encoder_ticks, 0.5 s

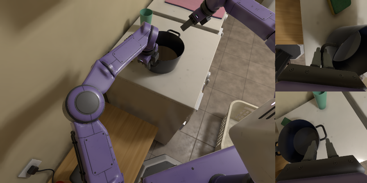R joints 127 33 54 59 110 78 -35, 696 -256 1036, 41 28 -87, 49 -87 -5, 32. L joints 119 8 66 69 98 87 66, 580 -22 949, 13 -16 -98, 62 -76 20, 10. Torso joints 623. Camera 124 182 1529, 49 -16 -86, -30 -95 1
3490,2429,2657,2721,3295,2931,1652,32,3401,2144,2801,2829,3163,3034,2803,10,623

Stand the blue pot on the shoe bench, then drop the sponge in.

3467,2421,2660,2718,3295,2908,1662,32,3364,2314,2852,2955,3169,2879,2722,0,623
